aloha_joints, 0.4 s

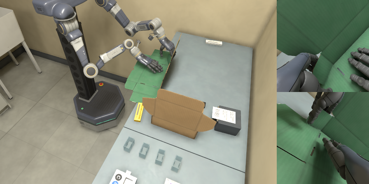R joints 18 35 -66 93 -4 -76 52, 542 -31 856, 17 -1 -99, 99 0 17, 29, tips 56 104 74, 27 143 97, 5 153 102, -17 145 97, -39 120 88. L joints 2 49 -26 73 12 -81 15, 634 71 928, 0 0 -100, -99 17 0, 56, tips 15 -13 125, 21 -89 125, 4 -78 125, -12 -79 122, -27 -77 109. Torso joints 575. Base. Camera 889 -1019 1783, -26 61 -74, 92 40 0
[0.037, 0.847, -0.458, 1.279, 0.209, -1.415, 0.257, 0.58, 0.015, -0.013, 0.125, 0.021, -0.089, 0.125, 0.004, -0.078, 0.125, -0.012, -0.079, 0.122, -0.027, -0.077, 0.109, 0.318, 0.607, -1.150, 1.617, -0.074, -1.332, 0.906, 0.30, 0.056, 0.104, 0.074, 0.027, 0.143, 0.097, 0.005, 0.153, 0.102, -0.017, 0.145, 0.097, -0.039, 0.120, 0.088, 0.575, 0.000, 0.000, 0.000]

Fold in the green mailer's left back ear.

[0.048, 0.933, -0.441, 1.182, 0.461, -1.425, -0.108, 0.47, 0.015, -0.021, 0.125, 0.021, -0.088, 0.125, 0.004, -0.072, 0.125, -0.012, -0.073, 0.122, -0.027, -0.075, 0.109, 0.269, 0.734, -1.048, 1.637, 0.057, -1.443, 0.844, 0.29, 0.056, 0.104, 0.074, 0.027, 0.143, 0.097, 0.005, 0.151, 0.104, -0.017, 0.144, 0.098, -0.040, 0.123, 0.085, 0.575, 0.000, 0.000, 0.000]
